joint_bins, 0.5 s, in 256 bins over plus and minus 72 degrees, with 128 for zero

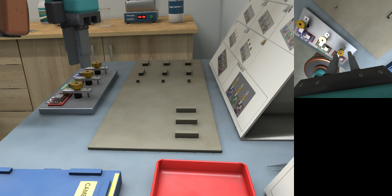R joints 6 5 96 0 78 135, 705 -72 95, 0 0 -100, 62 -78 0, 30. Camera 769 -625 230, 11 92 -38, 99 -14 -5

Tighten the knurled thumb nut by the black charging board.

128 129 122 128 133 128 139
